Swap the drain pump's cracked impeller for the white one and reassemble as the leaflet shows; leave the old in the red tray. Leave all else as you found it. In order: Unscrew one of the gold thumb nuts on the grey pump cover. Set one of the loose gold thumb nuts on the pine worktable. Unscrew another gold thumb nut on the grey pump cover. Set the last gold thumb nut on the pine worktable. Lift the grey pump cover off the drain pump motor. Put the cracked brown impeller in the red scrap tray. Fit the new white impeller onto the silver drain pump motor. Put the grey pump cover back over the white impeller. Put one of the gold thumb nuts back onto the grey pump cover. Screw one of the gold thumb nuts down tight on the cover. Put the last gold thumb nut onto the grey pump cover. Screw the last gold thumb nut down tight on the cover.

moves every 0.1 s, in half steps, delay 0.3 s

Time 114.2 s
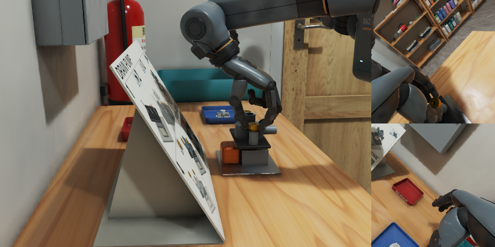C516 R522527572500600500402500481096t517487622i529606623m506607625r482607621e586493655 L533559460501600501401500515018t517471623i525436623m506436622r487460562e593495449

L506498502498378499500r500499498e554486449
L506498502500378497500t504482495i499506499m500505499
L506498502501378498500r500499499e588472442
L505498504501378498500
R502498504 L503500505501376498500t504482495i499507498m500506498r500499499
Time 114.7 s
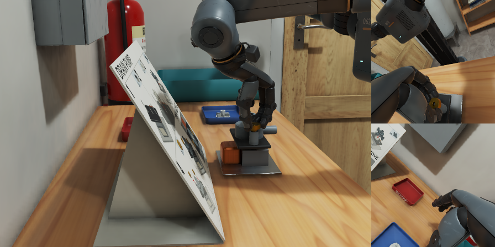C516 R522527571500600500402500481096t517487622i529606623m506607625r482607621e586494655 L534560460500600499434499425018t516471623i525437623m506437623r487459558e601494441

L502500504501380498500e600466468
L502500504500394500500
L500502503500406500500
L500504503500414500500e551474497
L500504503500424500500
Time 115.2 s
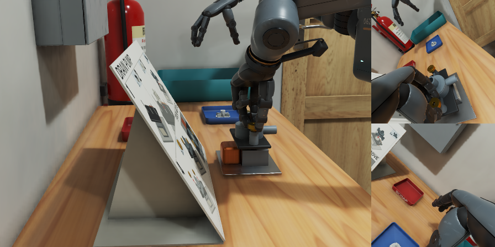C516 R522526571500600500402500481096t517487622i529606623m506607625r482607621e586494655 L534560461501600499538499407017t516470623i525437624m506437624r486458557e625487429

L499504502500434503500
R498502499 L499504502500438503500e519504495
L499504502500434500500e514522489
L497504500500426500500e503532487
R498500499 L497502497499420502500e490530490
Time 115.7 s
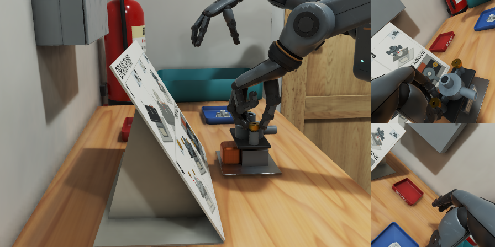C516 R522526572500600500402500481096t517487622i529606623m506607625r482607621e586494655 L534559461501600499591499458017t517470623i525437624m506437623r486458556e637481428

L497504497499414502500
L496504499499398502500
L494504498500384503500
L494504498500378503500e400488540
L494504498500378500500
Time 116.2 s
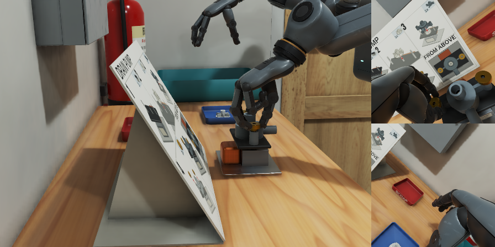C516 R522526572500600500402500481096t517487622i529606623m506607625r482607621e586494655 L534559462501600500597499524017t517470623i525437624m506437623r486458556e636486426

L497504497498378499500e398486562
L497506497498378499500t502488497i500505499m500504499
L500506497498378499500t501497500i500501500m500501500e417506561
L500506497498394499500t500501500i500499500m500499500e436500556
L500504500498438499500t500501500i500498500m500499500
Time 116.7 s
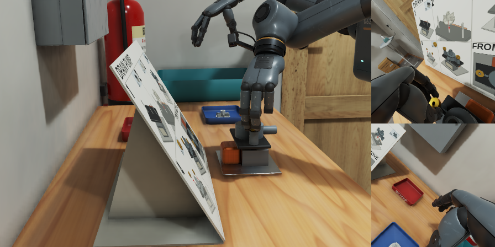C516 R522526572500600500402500481096t517487622i529606623m506607625r482607621e586494655 L533559461500600501524499597017t517471623i525437624m506437623r486458556e612484436

Lt501502500i500498500m500498500e486490520
Lt501502500i500497500m500498500
L500498500t500506500i501494500m500494500r500501502
Li501494500m500494500r500501505
Lr500500506
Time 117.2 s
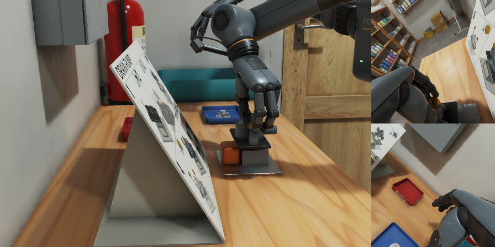C516 R522527572500600500402500481096t517487622i529606623m506607625r482607621e586494655 L533560461500600500453501588022t517473623i525435624m506434624r486458556e600483448

Lm500498501r500501506
Lr500501505
L500498500500514500500
L500498500500558500500r500500502
L500496500499598502500r500500501e555484457
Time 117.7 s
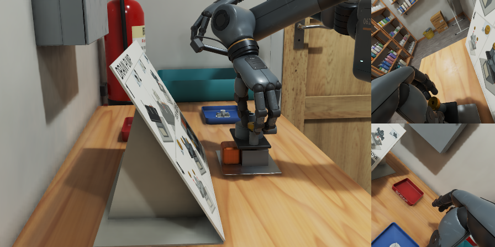C516 R522527571500600500402500481096t517487622i529606623m506607625r482607621e586494655 L533560461500600499453501589034t517479623i526428624m506428624r487459563e599482448

L502494501499616502500
L502494501500620500500e588496440
L502498501500622500500
L502498501500622500500
L503500500500622500500e602520454
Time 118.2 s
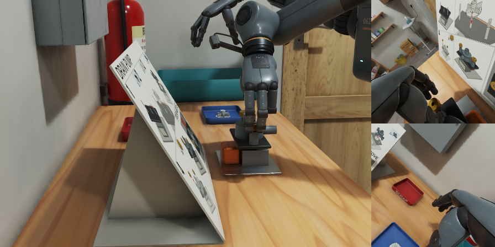C516 R522527572500600500402500481096t517487622i529606623m506607625r482607621e586494655 L533559461500600499513501599035t517479623i526428624m506428625r487459566e609480440

L504498498502616501500
L504498501502602501500
L503500500502590501500
R499500502 L500500500502584501500e521496499
L501500498502576501500
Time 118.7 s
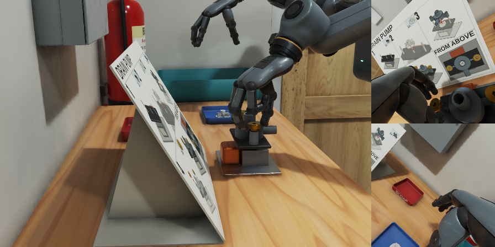C516 R522527571500600500402500481096t517487622i529606623m506607625r482607621e586494655 L534559462501600499595499533035t517479623i526428624m506428625r487459566e634484427

L503498500502570501500
L503498500501568498500e484512497
L501498498501574498500e472530493
L503500497501580498500e462540493
L503498500500586500500e451546497
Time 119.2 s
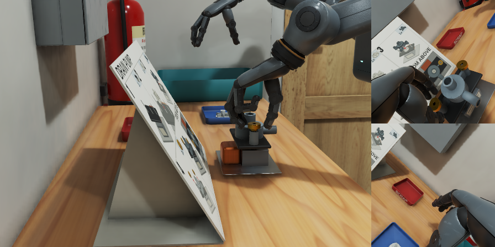C516 R522527572500600500402500481096t517487622i529606623m506607625r482607621e586494655 L534559462500600499591500459035t517479623i526428624m506428625r487459566e639484426

L503498500500598500500
L503500497501612498500
R500500500 L500500497501620498500
L500502497500622500500e395530547
L501504498498622499500m500498500e401516559
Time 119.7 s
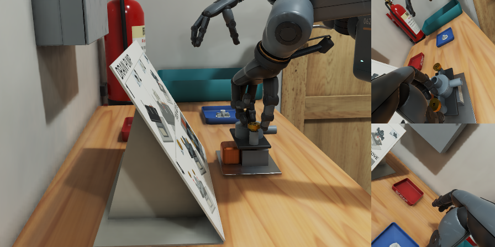C516 R522527572500600500402500481096t517487622i529606623m506607625r482607621e586494655 L535559461500600499538499407035t517479623i526428624m506428625r487459566e627494425

L500504500497622497500m500497500
L497502500496622499500e423508564
L498504499496620499500t500498500i500501500m500502500e445492556
L498504499496620499500t500495500i499507500m500508500e461474548
L498504499497616500500i499509500m500510500
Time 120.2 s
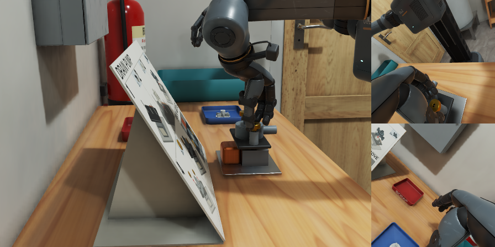C516 R522527572500600500402500481096t517487622i529606623m506607625r482607621e586494655 L535559460499600501433500425035t517479623i526428624m506427624r487459566e602501438

L498502499497576500500t500496500i500504500m500505500
L500500497496530499500t500496500i500503500m500503500
Lt500498500i500501500
Lt501492498i500504499m500504499r500500498
L503500500499494502500t502484496i499507498m500507497r500500497
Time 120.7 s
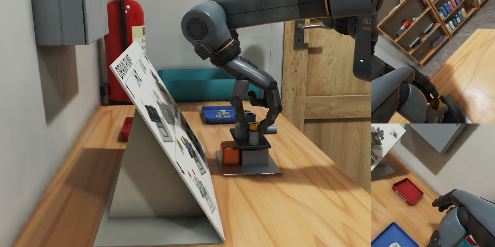C516 R522527572500600500402500481096t517487622i529606623m506607625r482607621e586493655 L534559461500600502401500515023t517475624i525435624m506436624r487459566e594496448

L503500500500454500500t502482494i499508497m500508496e503498500
L504500498500408500500t502481495i499509498m500509497r500500497
L504498498500386500500t502481494r500500497e519500477
L506498499501380498500r500500497
L504498501501378498500r500500497e553488450
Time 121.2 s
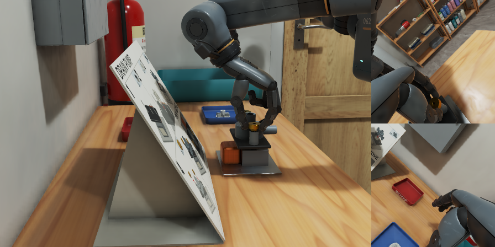C516 R522527572500600500402500481096t517487622i529606623m506607625r482607621e586494655 L534560460500600500400500504018t516472623i525438624m506439624r487459564e594496448

L504498501501378498500t503482495i499507498
L504498501501378498500t503483495i500506498m500507497r500499497e586478441
L504498501503378500500t503484496
L503498503502378501500t503486496i500505498m500506497e603466455
L502500501500380500500r500499499
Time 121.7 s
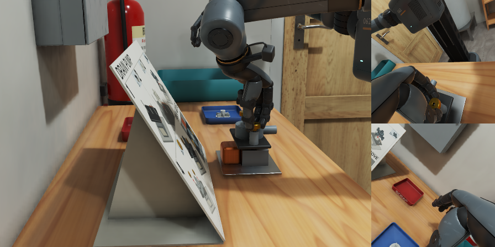C516 R522527572500600500402500481096t517487622i529606623m506607625r482607621e586493655 L534560461500600499450499413017t515472623i525439624m506439624r487459559e605494438

L502500501503394500500
L502500501502410501500t504483496i499507498m500509497e567474490
L502502501500418500500t504482495i499508497
L502502501500424500500i499509497e540474501
L502502501502432501500m500510496
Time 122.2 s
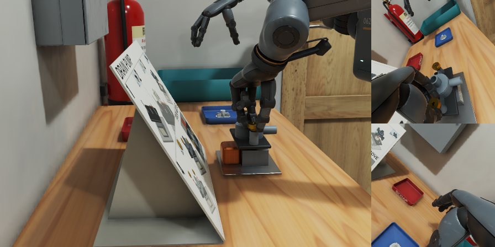C516 R522527572500600500402500481096t517487622i529606623m506607625r482607621e586493655 L534560461501600499552499415017t515472623i525438624m506437624r487458557e629487427

L502502501500436503500e522504495
L500502500500434503500e517524488
L500502500499426502500e507528488
L498502499500420500500
L497502500502414501500
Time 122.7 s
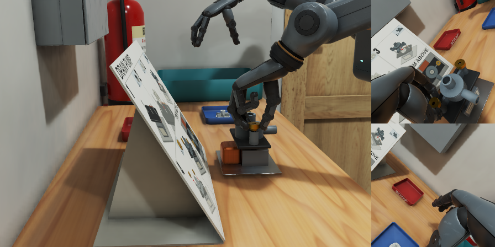C516 R522527572500600500402500481096t517487622i529606623m506607625r482607621e586493655 L534560461500600499594499466017t517471623i525437624m506438624r486458557e638482427

L497502500500398503500
L497504500500386503500
L496502502500380500500e402480542
L496504502500378500500
R499500502 L497504500500378500500e397490561
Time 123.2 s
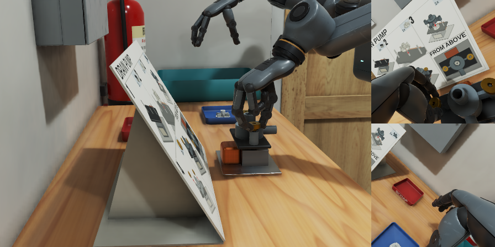C516 R522526572500600500402500481096t517487622i529606623m506607625r482607621e586494655 L534560462500600500591500541017t517471623i525438624m506438624r486458557e633485427

L497504500501380498500t501487497i500506499m500506498
L497504500500380497500t501496499i500502499m500502499
L499504502500390497500t501500500i500499500m500499500e432504558
L499504504498434499500t501501500i500498500m500499500
L499502504500476500500t501502500i500498500m500499500e485488521
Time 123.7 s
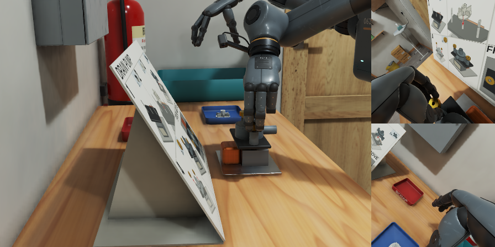C516 R522526572500600500402500481096t517487622i529606623m506607625r482607621e586494655 L533560461499600500503500600017t516472623i525438624m506438624r486458557e608482440

Lt500503500i500498500m500499500
Lt500506500i501494500m500494500r500501502
L500500500i501492500m500492499r500501505
R498502499 Lr500501505
Li500498500m500497500r500501506
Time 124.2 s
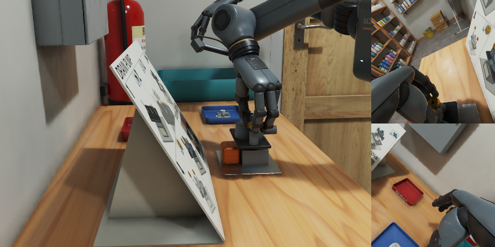C516 R522526572500600500402500481096t517487622i529606623m506607625r482607621e586493655 L533560461500600500453500588023t517474623i525434624m506434625r486458557e599482448

L501500498r500501505
hold
Lm500501500r500500502
L500498500500530500500
L498496499499578502500
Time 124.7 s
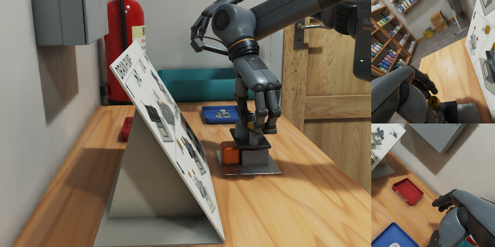C516 R522527572500600500402500481096t517487622i529606623m506607625r482607621e586493655 L533560461500600500453500588035t517479623i526427624m506426624r487460564e599482448

L500494500497610500500e565484452
L502494501497620500500
L502494501499622502500e592500441
L502498501500622500500
L502498501500620500500
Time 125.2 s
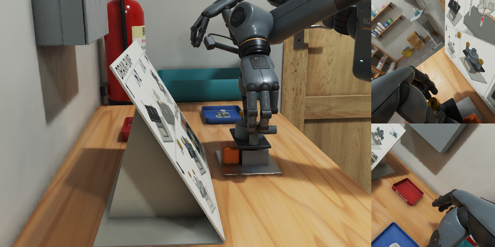C516 R522527572500600500402500481096t517487622i529606623m506607625r482607621e586494655 L533560461500600499500501600035t517479623i526427624m506427624r487460566e607480442

L503498500500620500500e598522458
L504498498500610500500
R500498503 L502498501502596501500
L502500501502584501500
L501498498502578501500e516494500
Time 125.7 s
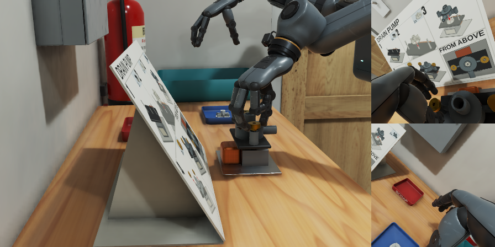C516 R522527571500600500402500481096t517487622i529606623m506607625r482607621e586494655 L534559462501600499590499544035t517479623i526427624m506427624r487460566e631483428

L501498498502572501500
R501500498 L501498498500568500500
L503498497500568500500e481516498
L503498497500574500500e472534493
R498500499 L504498498501580498500e459544493
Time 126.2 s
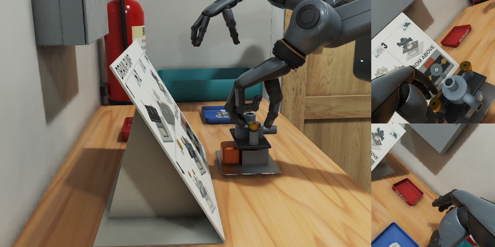C516 R522526572500600500402500481096t517487622i529606623m506607625r482607621e586493655 L534559462500600499595500468035t517479623i526427624m506427624r487460566e639484426

L503498500501588498500e446548497
L501498498500602500500
L501500498498614499500
L501500498500620497500
L501502498500622497500e394528551
